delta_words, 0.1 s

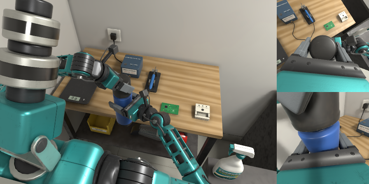R -83 639 529, -77 14 62, 62 0 78, 77. L -56 537 521, 52 77 38, 60 0 -80, 73. Camera 1668, 0 75 66, 100 0 0

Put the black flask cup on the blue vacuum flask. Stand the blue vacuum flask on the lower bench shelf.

R up 2 tipaway 0 close 10 L right 1 down 1 near 1 cw 7 close 10
